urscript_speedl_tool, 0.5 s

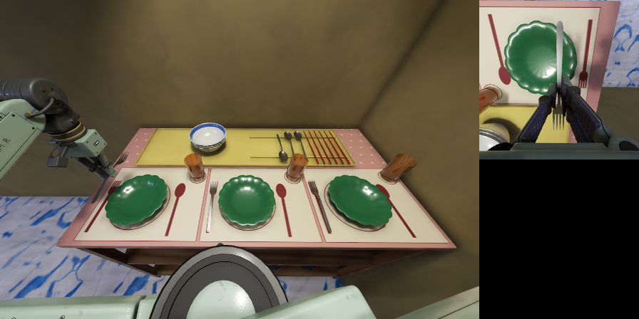R -412 395 314, 1 100 0, -100 1 0, 7. Base. Head -14 47. Camera 533, 0 73 68, 100 0 0

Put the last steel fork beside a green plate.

speedl(in_tool([0.070, 0.147, 0.153, 0.00, 0.00, 0.00]), a=5)
rq_move(255)
set_base([0.000, 0.000, 0.000])
set_head([0.00, 0.00])
